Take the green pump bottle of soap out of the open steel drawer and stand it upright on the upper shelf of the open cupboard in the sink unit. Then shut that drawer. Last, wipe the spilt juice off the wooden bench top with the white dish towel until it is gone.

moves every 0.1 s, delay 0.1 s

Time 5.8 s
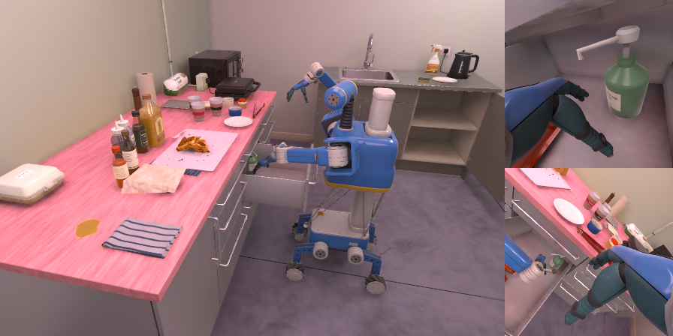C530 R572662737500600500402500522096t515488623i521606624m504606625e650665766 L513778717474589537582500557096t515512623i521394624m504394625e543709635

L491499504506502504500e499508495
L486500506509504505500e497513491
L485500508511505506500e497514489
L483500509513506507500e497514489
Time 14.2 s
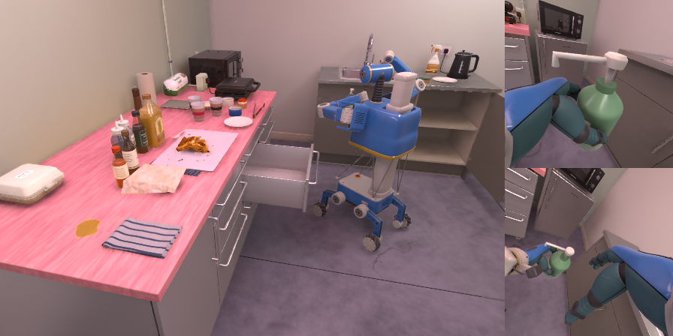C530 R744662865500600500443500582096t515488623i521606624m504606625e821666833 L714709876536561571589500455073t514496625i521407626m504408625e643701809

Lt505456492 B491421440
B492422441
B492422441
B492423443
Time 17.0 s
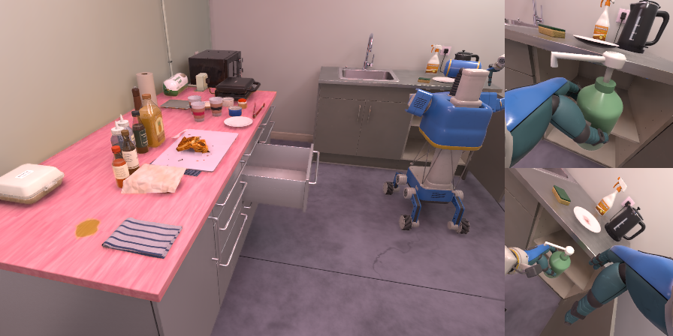C530 R948662845500600500511500599096t515488623i521606624m504606625e986665771 L933709873574561529537500407073t516496625i521407626m503408625e835701870

hold
hold
L499507507
L499517516
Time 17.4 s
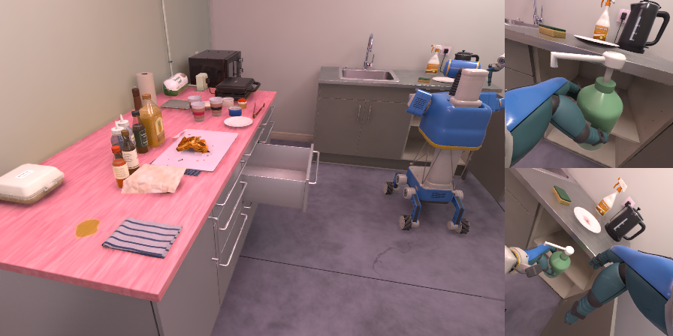C530 R949662845500600500511500599096t515488623i521606624m504606625e986666770 L933709873574561529537500407073t516496625i521407626m503408625e835701870

R498498499 L498530527500499500500
L498538533500498500500t502456491m501516498e486516502
L498543537e486516501
L498544538e487516500
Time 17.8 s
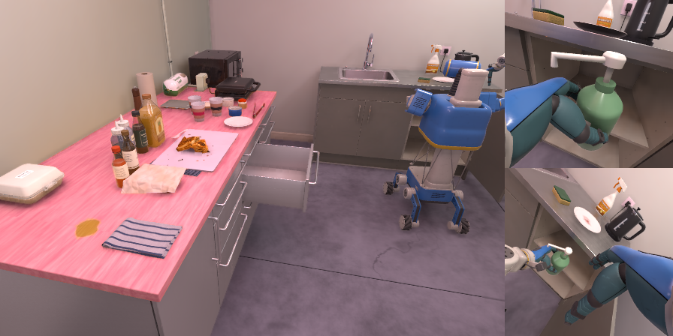C530 R948662845500600500511500599096t515488623i521606624m504606625e986666770 L933724885573561530538500408073t515496625i521407626m503408625e830708870

L498544538501499499500e490517498
L498544538501498499500e493517497
L499543539e497515496
L498542540500499500500e499514495
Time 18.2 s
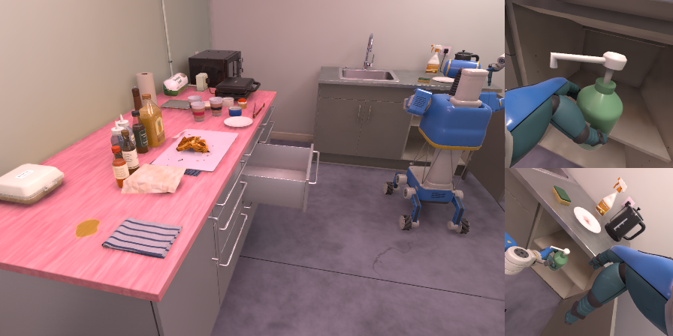C530 R948662845500600500511500599096t515488623i521606624m504606625e986666770 L934742900573561532540500408073t514496625i521407626m503408625e826714870

L496538543e499511496
L494533547500501500500e499508497
L491525552500503500500e498503500
L488518556500504500500e498498501
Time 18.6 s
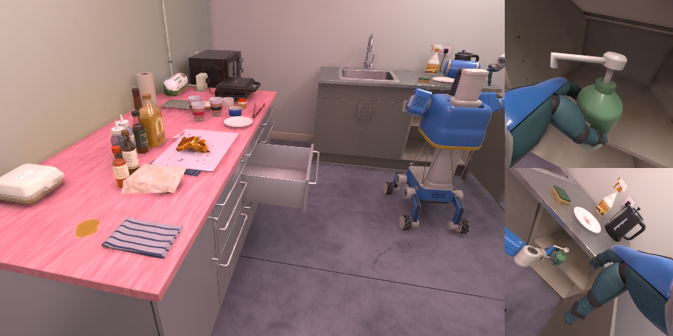C530 R949662845500600500511500599096t515488623i521606624m504606625e986666770 L932757918573561530539500408073t514496624i521407626m503408625e825717868

L485511558501505499500e499495503
L485506557501505499500e503492502
L486504550500505499500e507493501
L490503541500504500500e514494498
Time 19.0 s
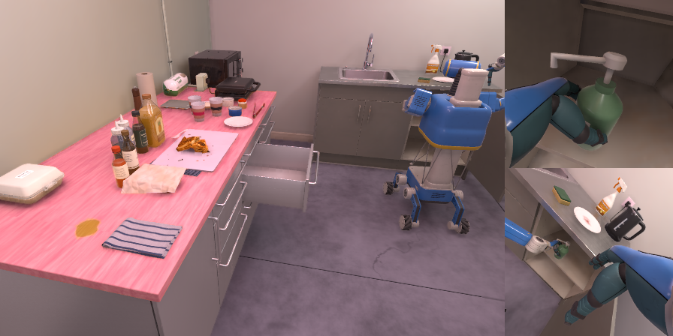C530 R948662845500600500511500599096t515488623i521606624m504606625e986666770 L927762940575561526532500405073t514496625i521407626m503408625e826715869

L495504528e518497495
L499506518t505456491e521500492
L500507509e518501492
L499506503e512500495
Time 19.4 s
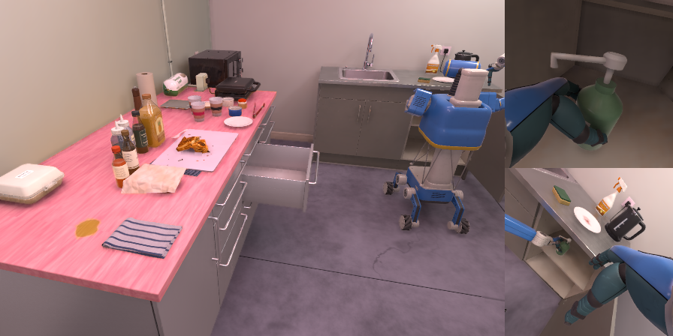C530 R948662845500600500511500599096t515488623i521606624m504606625e986666770 L927765948575561524530500405073t514496624i521407626m503408625e830715868

hold
hold
L499498499
hold
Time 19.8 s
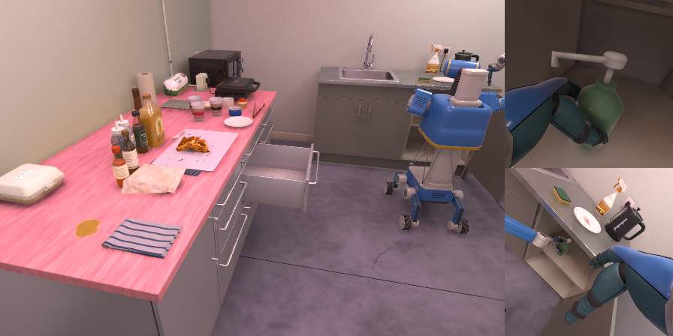C530 R948662845500600500511500599096t515488623i521606624m504606625e986666770 L927767948575561524531500405073t515496625i521407626m504408625e833715866

hold
L499499499t502477499i499515501m501508500
Lt499500500i500501500m500501500
Lt500502500i500498500m500498500
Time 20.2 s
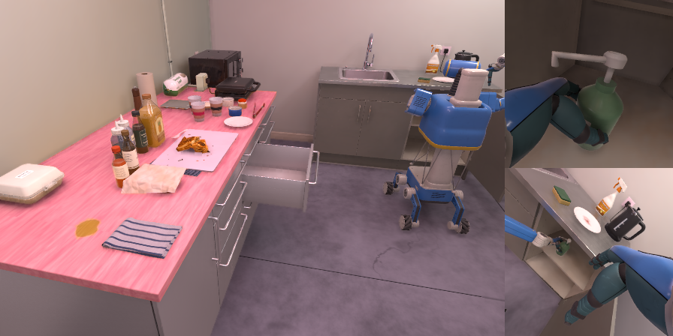C530 R948662845500600500511500599096t515488623i521606624m504606625e986666770 L927767948575561524531500405075t516497625i521407626m504408626e833715866

Lt500503500i500496500m500496500
Lt500512499i500493500m500489500
Lt500518497i500491499m500486500
Lt500512498i500492499m500490500
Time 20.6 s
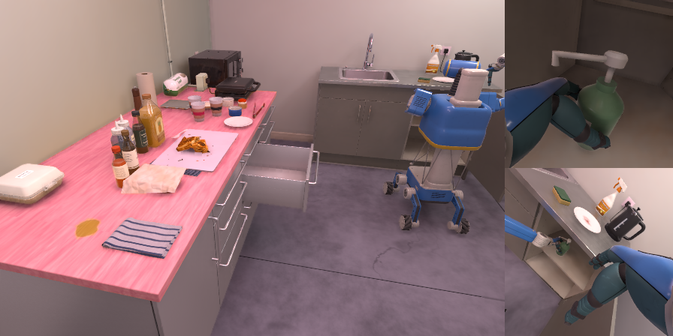C530 R948662845500600500511500599096t515488623i521606624m504606625e986666770 L927767948575561524531500405096t515509624i521399625m504398626e833715866

Lt500504499
Lt500498501
hold
L493498498
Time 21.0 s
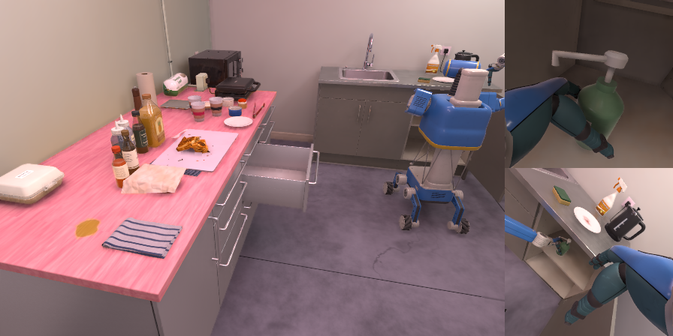C530 R948662845500600500511500599096t515488623i521606624m504606625e986666770 L927767948575561524531500405096t515513623i521396625m504394626e833715866

L483498494
L471497491
L463497487
L462497483500500499500e448504511
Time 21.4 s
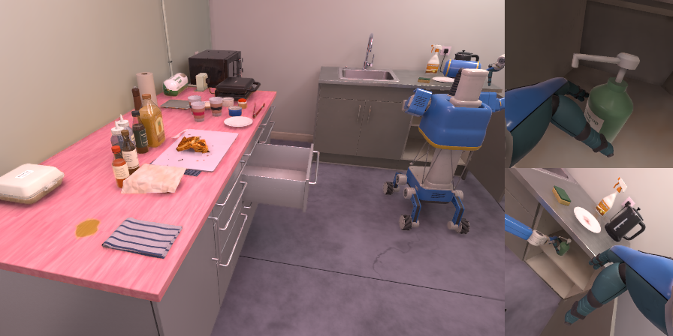C530 R948662845500600500511500599096t515488623i521606624m504606625e986666770 L918766946575561525531500405096t516512623i521396625m504394626e819717871

L466498475500499498500e451505506
L474498463501498498500e458509501
L482498450501496497500e465524492
L488498441502495496500e472534484
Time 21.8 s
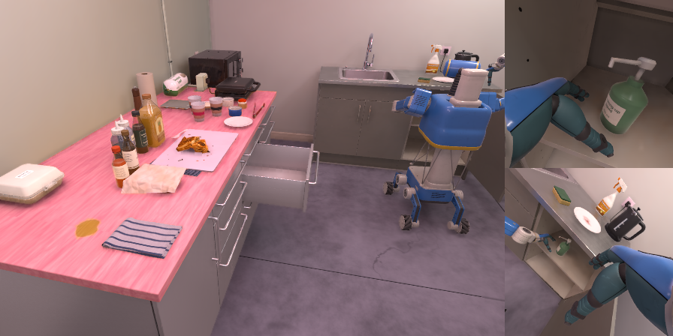C530 R948662845500600500511500599096t515488623i521606624m504606625e986666770 L907766933576559527534500406096t516512623i521396625m504393626e802721872

L490498438502494495500e479542477
L489496437502493495500e483542473
L487493438502493495500e486537474
L484488440503492495500e488535471
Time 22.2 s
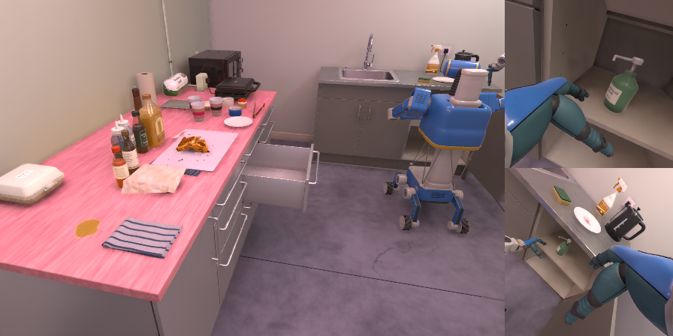C530 R948662845500600500511500599096t515488623i521606624m504606625e986666770 L902765910577554535542500409096t516512623i521396625m504393626e794735863

L480483443503492495500e488534469
L476478447503491494500e489530471
L474473452503491494500e490521478
L475474460503491494500e493514484
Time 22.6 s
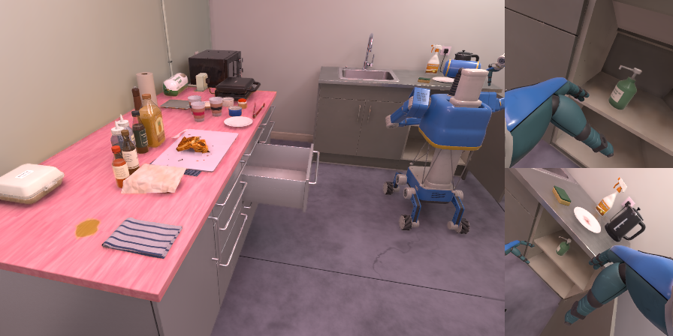C530 R948662845500600500511500599096t515488623i521606624m504606625e986666770 L894757891576547546552500414096t516512623i521396625m504393626e789746853

L480478469502493495500e496513485
L487486480502495497500e499512486
L494492490e501508491
hold
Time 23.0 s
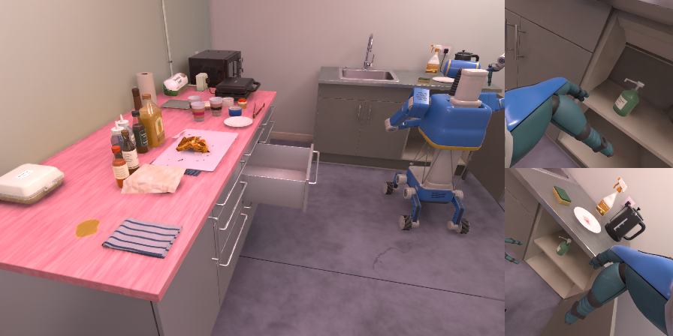C530 R948662845500600500511500599096t515488623i521606624m504606625e986666770 L888751882574542552558500418096t516512623i521396625m504393626e788750848

hold
hold
hold
hold
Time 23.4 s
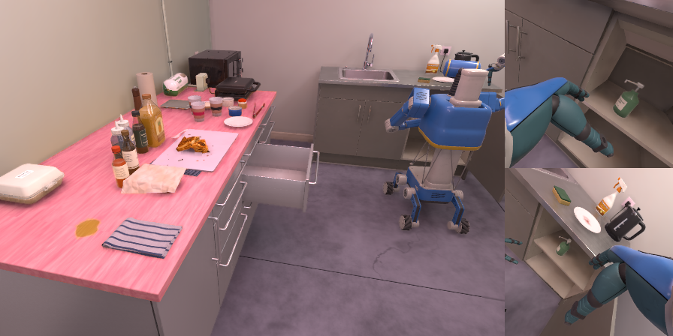C530 R948662845500600500511500599096t515488623i521606624m504606625e986666770 L888751882574542552558500418096t516512623i521396625m504393626e788750848

L500500499
hold
hold
hold
